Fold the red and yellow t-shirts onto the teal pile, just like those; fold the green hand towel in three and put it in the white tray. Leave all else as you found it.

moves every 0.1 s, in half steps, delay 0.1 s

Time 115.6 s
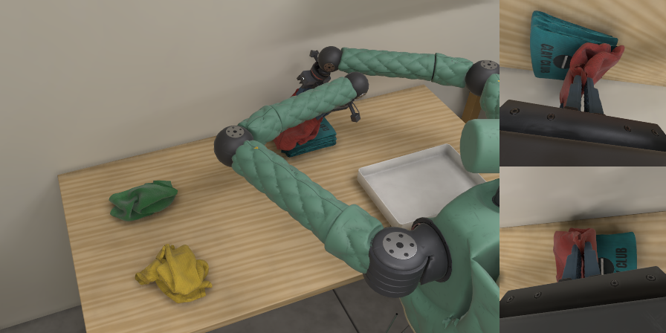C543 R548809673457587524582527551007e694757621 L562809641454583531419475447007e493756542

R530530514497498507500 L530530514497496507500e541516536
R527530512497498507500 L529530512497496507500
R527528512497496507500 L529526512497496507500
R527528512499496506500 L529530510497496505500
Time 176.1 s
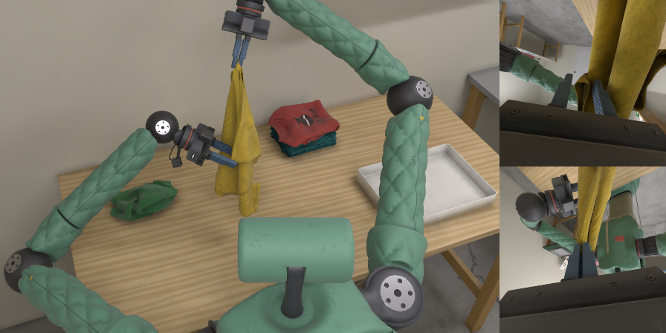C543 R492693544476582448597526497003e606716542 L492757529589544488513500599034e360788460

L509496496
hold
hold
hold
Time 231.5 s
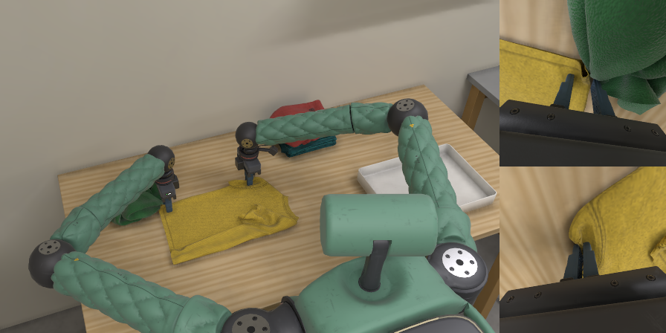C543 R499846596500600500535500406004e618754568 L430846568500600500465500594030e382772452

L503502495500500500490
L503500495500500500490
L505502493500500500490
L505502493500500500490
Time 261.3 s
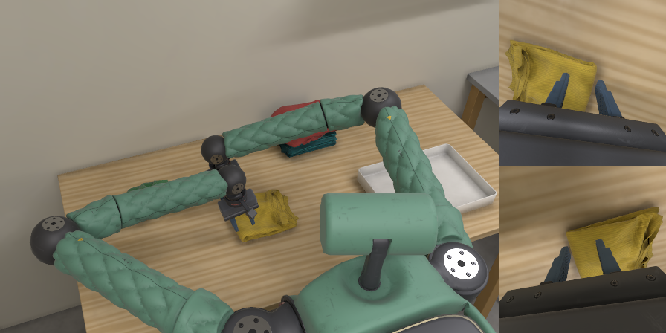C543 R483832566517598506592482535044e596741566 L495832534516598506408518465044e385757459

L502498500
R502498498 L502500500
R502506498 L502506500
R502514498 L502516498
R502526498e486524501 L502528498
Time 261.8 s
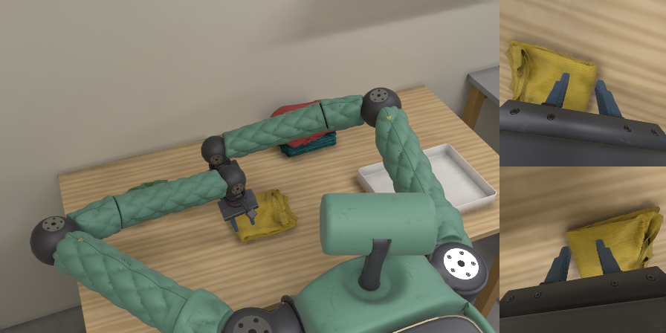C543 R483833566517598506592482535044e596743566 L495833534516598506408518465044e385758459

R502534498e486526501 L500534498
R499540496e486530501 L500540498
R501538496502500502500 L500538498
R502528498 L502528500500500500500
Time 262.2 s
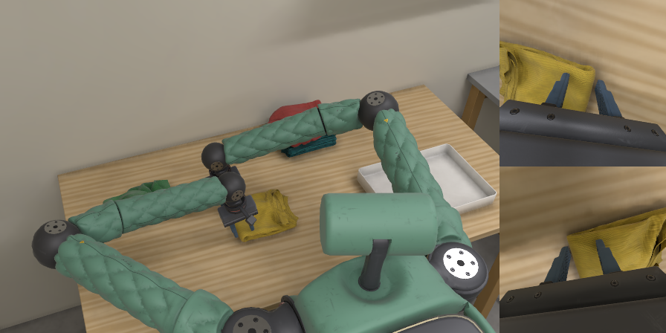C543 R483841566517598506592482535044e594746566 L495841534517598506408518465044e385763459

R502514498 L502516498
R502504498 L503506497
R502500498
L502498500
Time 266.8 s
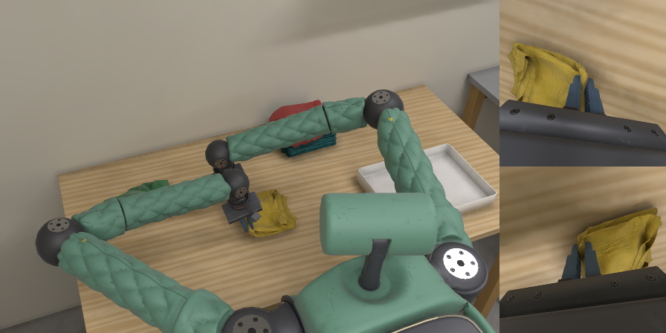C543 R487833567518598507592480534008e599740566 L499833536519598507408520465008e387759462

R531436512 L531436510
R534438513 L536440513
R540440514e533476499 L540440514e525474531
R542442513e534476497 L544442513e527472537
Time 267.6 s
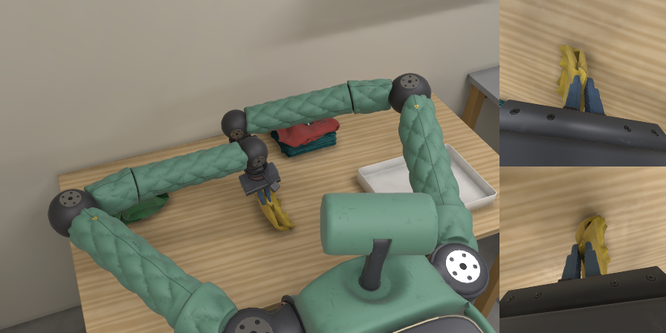C543 R503808573518598507592481534008e619727564 L514808542518598507408519465008e398745475

R549448516497500507500 L549448518502500510500
R547446516498500509500 L547446516502500510500
R545446517498500509500 L544446515502500510500
R541444518498500509500e550494493 L543444517500500510500e552458540
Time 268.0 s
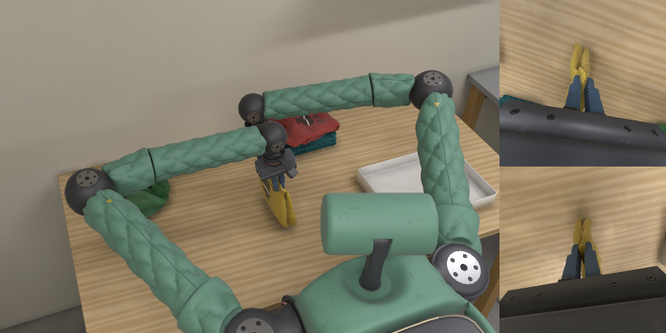C543 R514796577512599505593488535008e632725562 L525796546510599509407513465008e408736484

R541440518498500511500e549494491 L541440518501500512500
R536440515498500511500e541494491 L536442515503500512500
R530444516500500508500 L530444516505500511500
R518444525502500510500 L520442526508498510500
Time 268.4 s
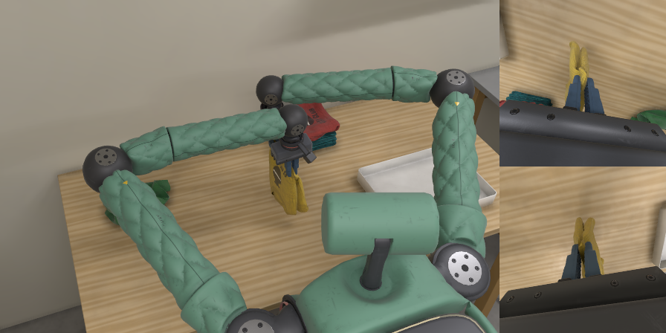C543 R521786581505600504594494535008e644722559 L533786549503599510406506465008e419725491

R508444537506498509500 L508444535511498512500
R499446549508498510500 L499446549513498512500
R492454557510498510500e494494499 L492454559515498511500
R487464562512498508500 L489464562514498509500
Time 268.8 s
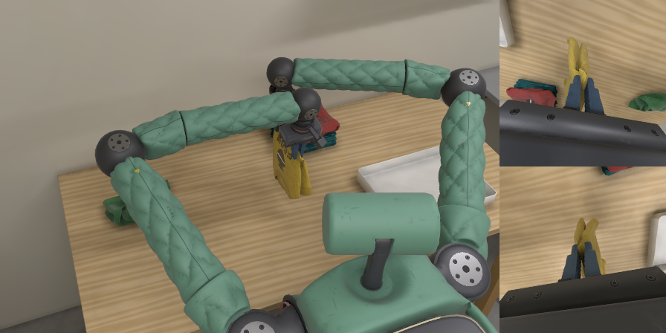C543 R523775590497600508593500536008e647720558 L535775559495598517407501464008e426717493

R486476556513498505500 L488476558514498507500e521492512
R486486556513498503500 L486484558513498505500e519496512
R486488556511498504500 L488488558513498503500e517500513
R484488557511498504500 L486490558513498503500e516508515
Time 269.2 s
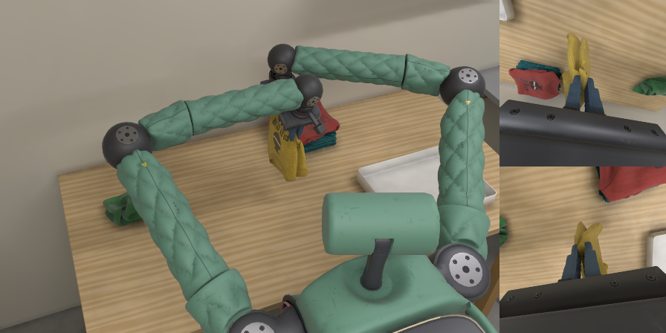C543 R520771603494598516593500537008e645720558 L532770572490596526407500463008e430714494

R484490557511498504500 L486490558513498503500
R482492559511500504500 L484492557513498503500
R483492561511500504500 L482492559513500503500
R479492562511498504500e459512511 L481492562511500504500e518512518
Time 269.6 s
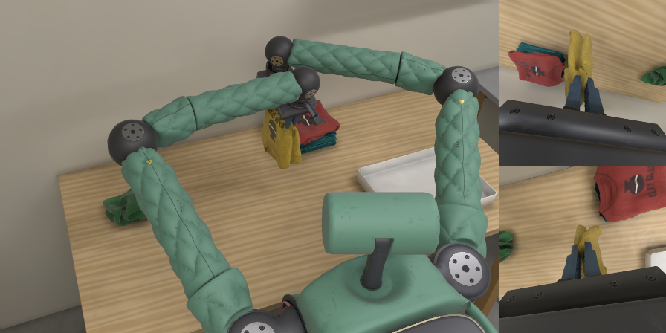C543 R516769618491597524593499538008e640721560 L529769587487593535408501461008e432715496

R479492562511498504500e457510511 L481494564511498504500e523510520
R479492564511500504500e454514512 L479492564511498504500e521514520
R475494565509498504500e448520514 L477494564511500504500e521520520
R473494565509498502500e441520513 L475494565509500502500e521522520
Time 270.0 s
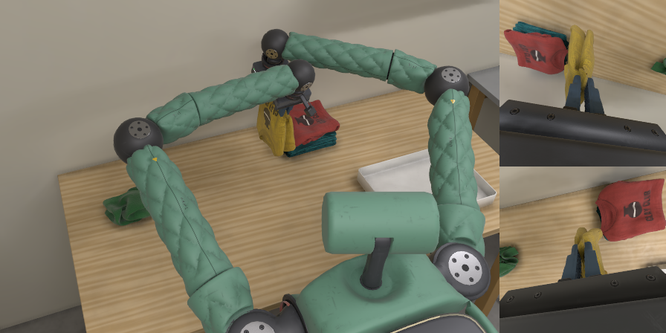C543 R512769632488595530592499539008e633721561 L525768602484590541408502461008e436715499

R471494566509500502500e439522513 L473494565509498502500e521524522
R472496561509500502500e439522511 L474494561509498502500e521522522
R477498552509500502500e443522510 L477496552507500503500e519522520
R482496539507500503500e453520508 L482496539504500501500e518522518
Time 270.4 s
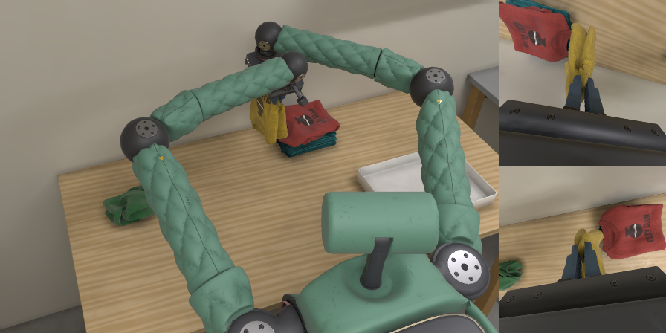C543 R507769645487593534592498539008e624723563 L520768614482587545408502460008e439717501

R485492526507498503500 L487496525504500501500
R492494512 L494496510
L498496500502500500500
hold
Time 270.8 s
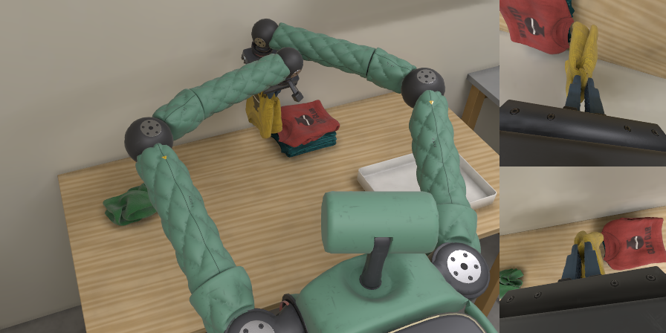C543 R505768650486592537592498540008e621724563 L518768620482586547408502460008e440718502

hold
hold
hold
hold
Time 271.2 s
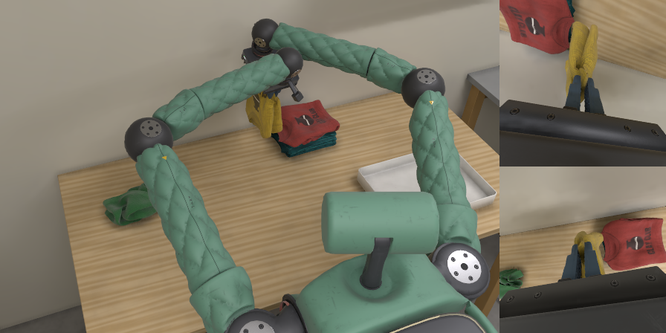C543 R505768650486592537592498540008e621724563 L518768620482586547408503460008e440718502

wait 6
R497498497 L497496497
B500499500
R495496495 L497496495
R495496495 L496496493 B501498500
R492496493 L494494491 B501497500
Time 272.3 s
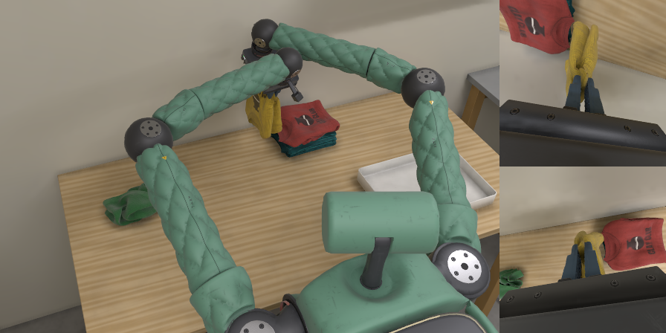C543 R505768650486592537592498540008e622724563 L518768619482586547408503460008e439718502

R492498493 L492494493 B501496500
R492498493 L492496492 B501495500
R490496492 L492496490 B501495500
R488496490 L490496490 B501494500
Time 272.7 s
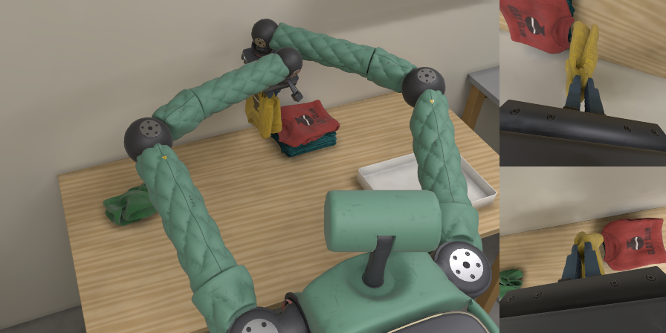C543 R505768650486592537592498540008e622724564 L518768620482586547408503460008e439718502

R485496489 L487496488 B501494500
R485496489 L487496488 B501493500
R485496489 L487496487 B501492500
R485496489 L485496487 B502492500
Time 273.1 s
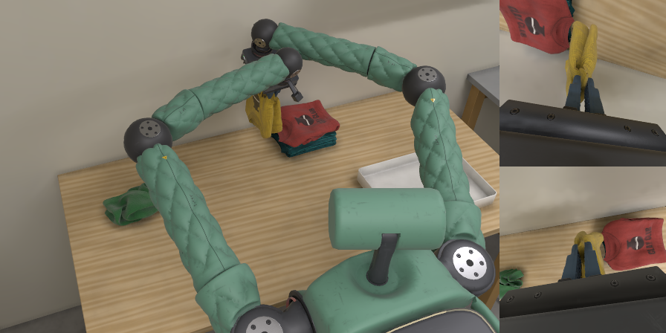C543 R505768650486592537592498540008e623724566 L518768619482586547408503460008e439718502

R485498487 L485496487 B502492500
R483498487 L483496487 B502491499
R481496488 L482496485 B502490500
R481494486 L482496483e491508498 B502489500
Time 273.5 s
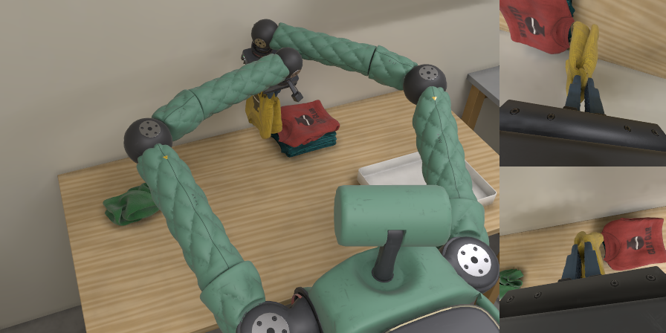C543 R505768650486592537592498540008e624724568 L518768619482586547408503460008e439718502

R480498484 L480496484e489506494 B502489500
R480496484e464506502 L480494484 B503488500
R478496484 L478496482 B503488500
R476496485 L476498483 B502487500
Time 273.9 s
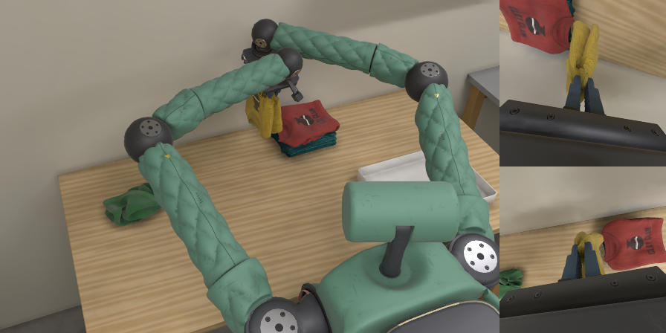C543 R505768650486592537592498540008e625722570 L518768619482586547408503460008e440717502

R476500483 L478498482 B502487500
R476496483 L477494480 B503486500
R478496482 L475494481 B503486499
R476498483 L476496483 B503486500
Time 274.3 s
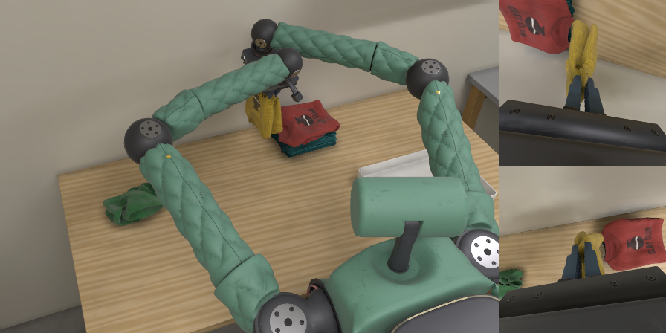C543 R505768650486592537592498540008e627722573 L518768619482586547408503460008e440718502

R473498481 L477496480 B503486500
R473496481e459506499 L473496479 B503485500
R475496481 L475496479e483508489 B503485500
R473494479 L475496479e483506487 B503484500
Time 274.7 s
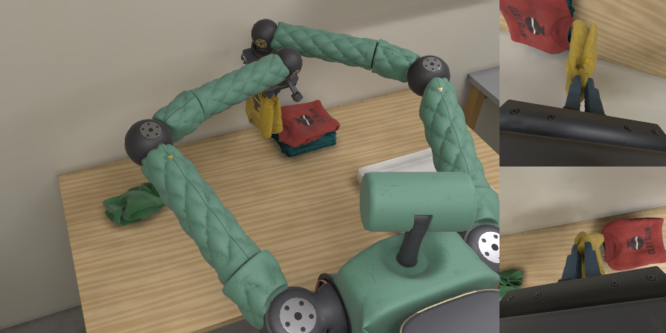C543 R505768650486592537592498540008e629721576 L518768619482586547408503460008e440718501

R473496479 L473494479 B504483500
R473498481 L473498481 B504484500
R473498481 L473496481 B503484500
R471498480 L473498477 B503483499
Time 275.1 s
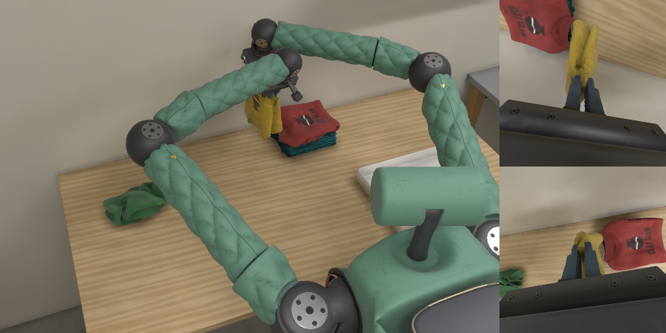C543 R505768650486592537592498540008e630721579 L518768620482586547408503460008e441718501

R471494478 L470494476 B504482500
R473496479 L474494477 B504483500
R473498479 L475496479e483510487 B503483500
R471498480 L471498478e482508485 B503482499
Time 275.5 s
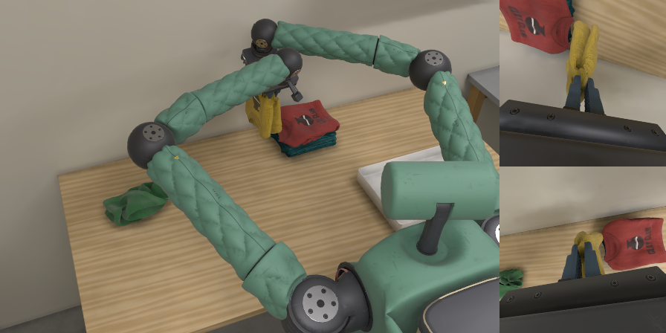C543 R504768650486592537592498540008e631721583 L518768619482586547408503460008e443719499

R473496479 L473496479 B504482500
R473496479 L473496479 B504483500
R471498480e454510494 L473496479 B504482500
R473498481 L473498479 B503483499
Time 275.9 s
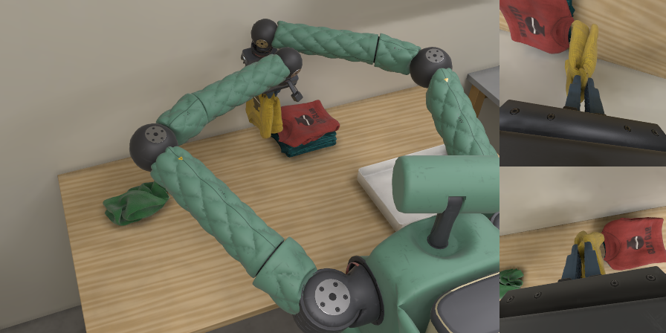C543 R505768650486592537592498540008e632720586 L518768619482586547408503460008e444720498

R473494479 L473496477 B503482500
R473496477 L474494477 B504482500
R475496481 L475496479e484508485 B504483500
R473498481 L475498481 B503483500
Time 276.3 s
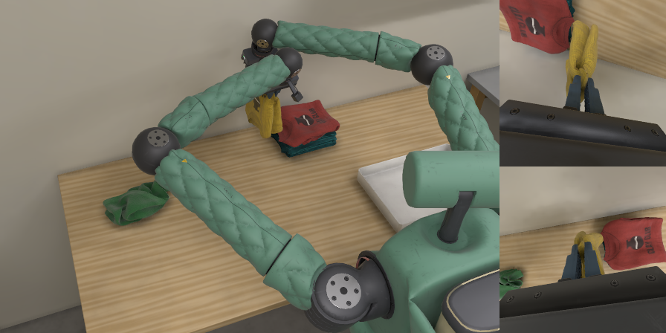C543 R505768650486592537592498540008e634720588 L518768619482586547408503460008e446721497

R473498479 L473496479 B503483500
R473496479 L473496479 B504483500
R473496481 L475496479 B504483500
R473498481e453512490 L475498481 B503483500
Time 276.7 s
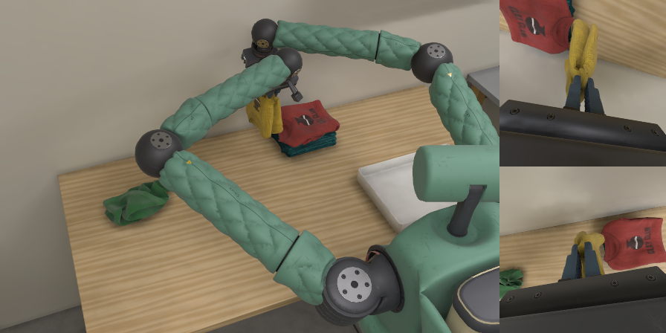C543 R505768650486592537592498540008e634720591 L518768619482586547408503460008e448722495

R475498481 L475496481 B503483500
R477494480 L475494479e489508486 B503484499
R477496480 L477494480 B503484500
R476496483 L475496481 B504484500
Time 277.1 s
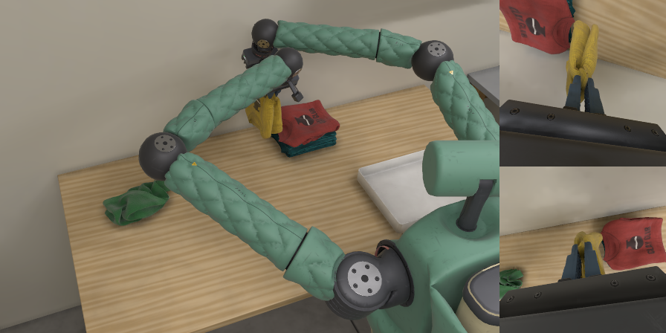C543 R505768650486592537592498540008e636720593 L518768619482586547408503460008e451722494

R476498483 L478496482 B504485500
R476498483 L478496482 B503485500
R478498484 L478496482 B503485500
R480494482 L482494482 B503486500
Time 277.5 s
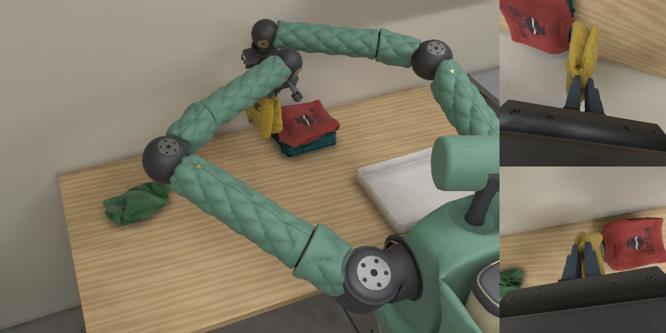C543 R505768650486592537592498540008e636720595 L518768620482586547408503460008e453724492

R482496483 L482496482 B503486500
R480498484e456514487 L480496482e491508486 B502486500
R481498486e458514487 L480496484 B502487500
R482496485e454514488 L484494485 B503488499
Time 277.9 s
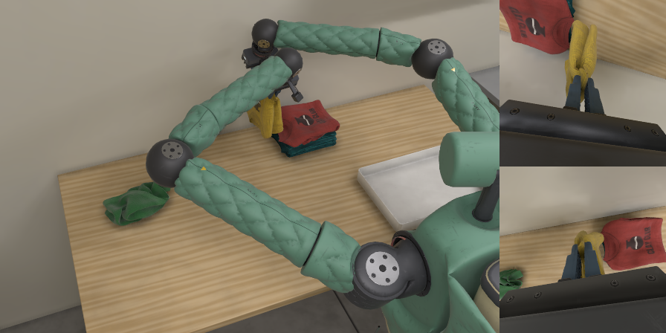C543 R505768650486592537592498540008e636720596 L518768619482586547408503460008e455724490

R482496485 L482496485 B503488499
R483498487 L483498487 B502489500
R485498487 L485496487 B502489500
R485494487 L486494485 B502489500
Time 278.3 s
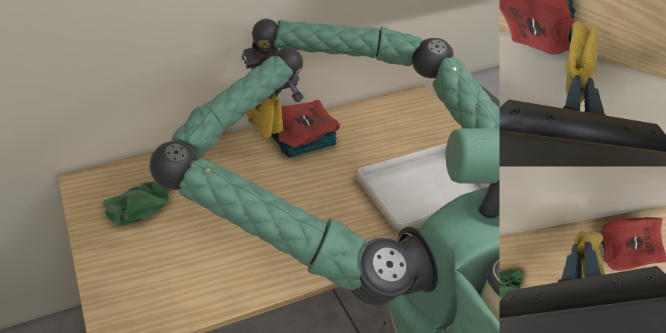C543 R505768650486592537592498540008e637720597 L518768620482586547408503461008e457726489

R487494488 L487494487 B502490500
R490496490 L489496488 B502491500
R488498490 L490496490 B502492500
R488500490 L490496490 B502492500
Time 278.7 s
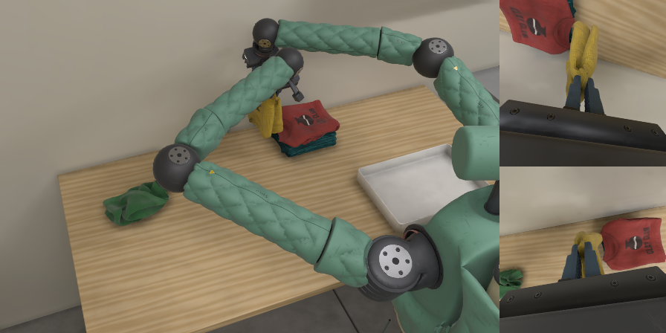C543 R506768650486592537592498540008e637721598 L519768620482586547408503460008e459727488

R490498490 L490496490 B501493500
R492496492 L492496490 B501493500
R494496491 L494494489 B501494500
R496496493 L496494493 B501494500
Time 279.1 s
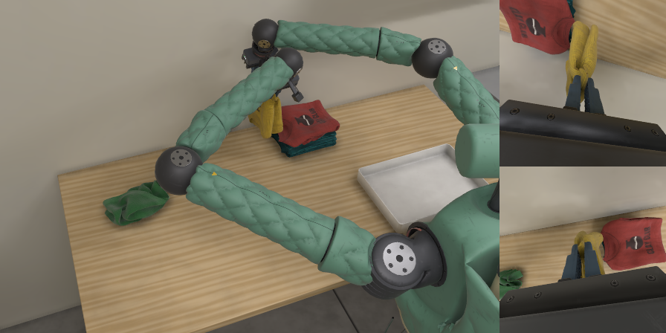C543 R505768650486592537592498540008e637721598 L518768619482586547408503460008e461728487

R495498495 L497496495 B501495500
R495498497 L497496495 B501496500
R497498497 L497496495 B501497500
R499496494 L499496494e500502502 B501497500
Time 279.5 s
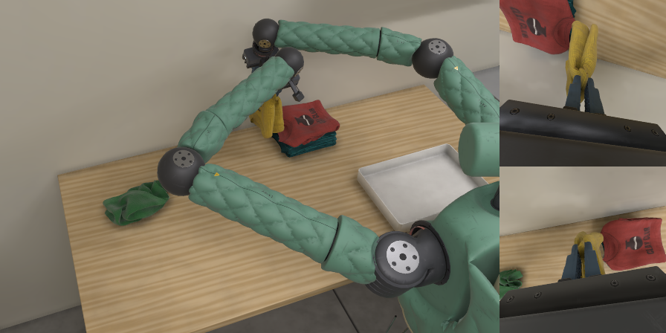C543 R506768651486592537592498540008e637721598 L519768620482586547408503460008e462728487

R499496494 L499496494
hold
R502496498
hold
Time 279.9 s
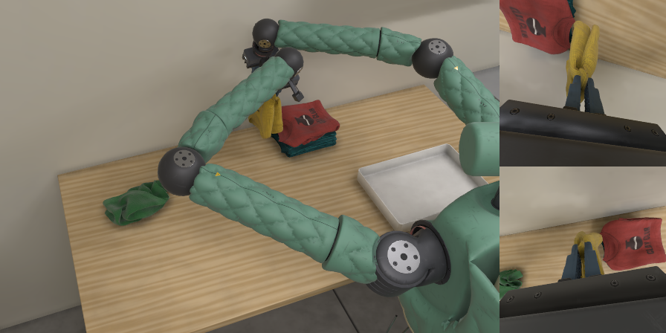C543 R506768650486592537592498540008e637721599 L519768620482586547408503460008e462728487

hold
hold
R505496497
L503496497
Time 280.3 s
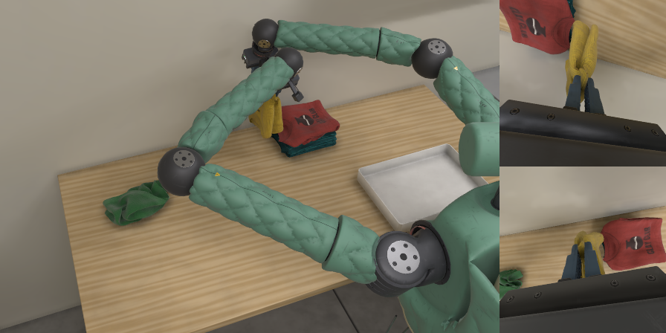C543 R505768650486592537592498540008e638721599 L518768620482586547408503460008e462728487

hold
hold
hold
hold
hold
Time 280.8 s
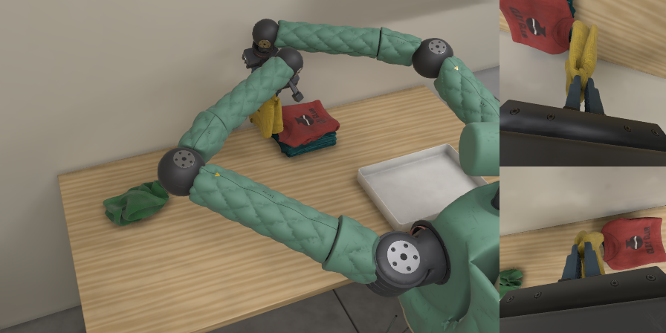C543 R506768650486592537592498540008e638721599 L518768619482586547408503460008e462728487

hold
hold
R509500504 L511498504
R514502509498498502500 L518502508498498502500
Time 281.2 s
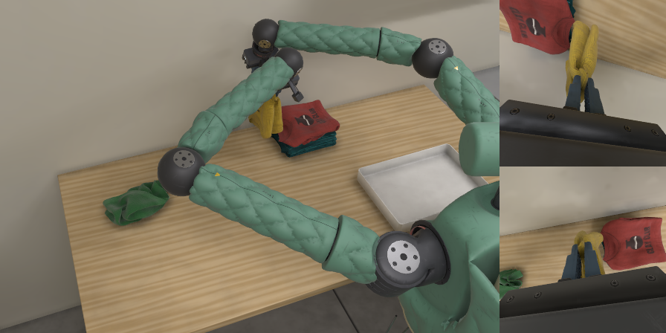C543 R506768650486592537592498540008e638721599 L519768620482586547408503460008e462728487

R523506513 L526506515
R529510518499498504500 L531508518499498504500
R533512519499498504500 L534512517499498504500
R536514517497496505500 L536512517499496504500
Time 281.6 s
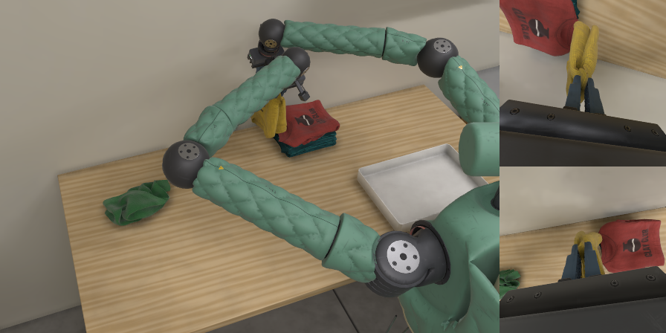C543 R511771654483592536591501541008e644723603 L524771624479587546409500459008e465727494

R538516516497496507500 L536516517497496507500e523496550
R538518516497498507500 L536518515497496507500e525494550
R538520516497498507500 L538518514497496507500
R536520517497496507500e527532519 L538518514497496507500
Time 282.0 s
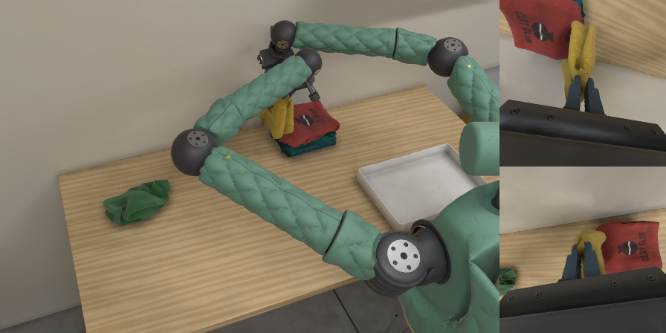C543 R519775658478592533590506543008e654727608 L532776627474587543410495456008e470725503

R534520515497496507500e524526515 L536520515497496507500
R536520517497498507500 L536522515497496507500
R536522515497498507500 L536522515497496507500
R534522515497496507500 L536522515
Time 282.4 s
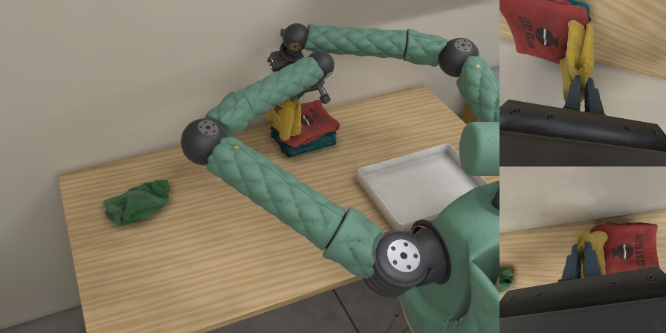C543 R525781661473591531589511545008e664730612 L539781631469586540412490454008e475724512

R534524515497496507500 L536522515499496504500
R532524514497498507500 L534522513497496507500e531504548
R532524515497498507500 L534524513497496507500
R532526514497496507500 L531524512497496507500
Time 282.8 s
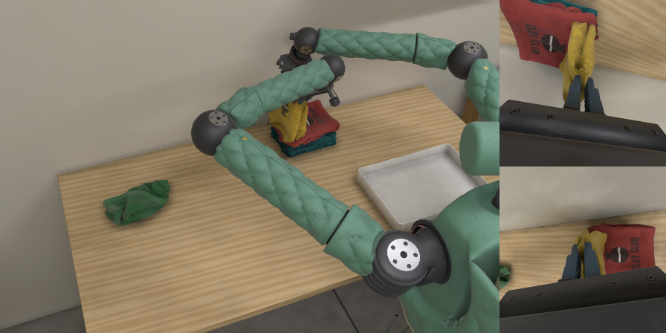C543 R532786665469591528587516547008e672735615 L546787634465586538414486452008e481724520

R532528514497496507500 L531526512497496507500
R530526514497498507500e521536510 L529526512497496507500
R527524510497498507500e516534509 L527524510497496507500
R524522509497498507500e514532507 L524522509
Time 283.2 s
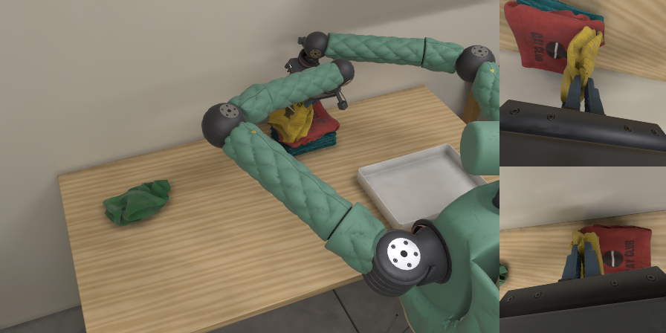C543 R538793668464590526585520548008e680740617 L551793637460585535416481449008e487725528

R518516506e505530505 L518514506499498504500
R511508504498498502500 L513510503
R506502501500498502500 L508502500
hold
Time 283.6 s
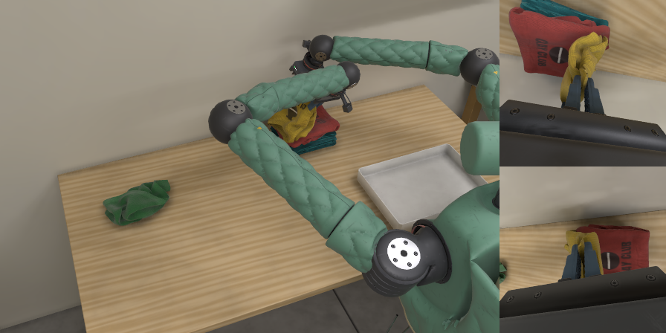C543 R541796669462589524584523549008e684742618 L554796639458584534417479449008e489726531

hold
hold
hold
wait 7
L503496497
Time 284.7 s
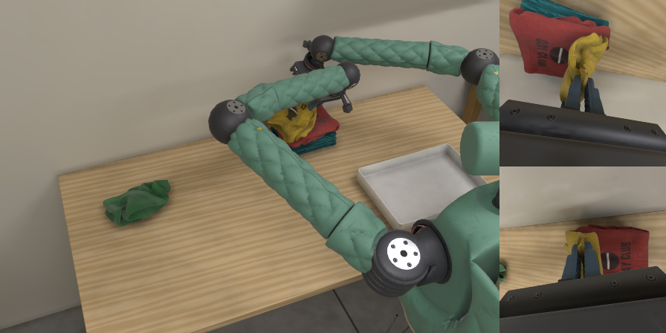C543 R541796669462589525584523549008e684742618 L554796639458584534417479449008e489726531

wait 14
R509502502498500502500 L508502500498498502500
R513508505497500505500 L515506503497498505500
R521514510497498505500 L522512507497496507500
R525518511497496507500 L527516510497496507500e535510539
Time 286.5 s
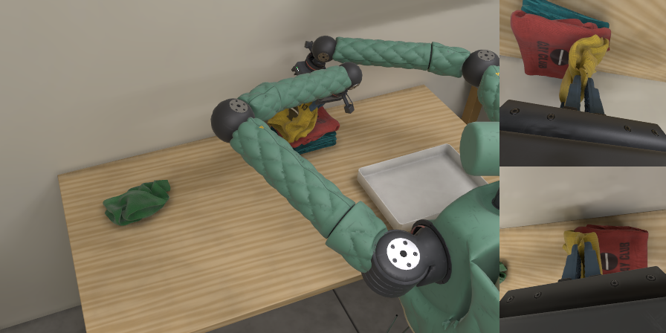C543 R543798670460589523583525549008e686745619 L556798640455583532418477448008e492727535

R529520512497496507500 L529522510497496507500e538510541
R532524514497498507500 L531522512497496507500
R529526512497498507500 L531524512497496507500
R530526514497498507500 L531526512497496507500
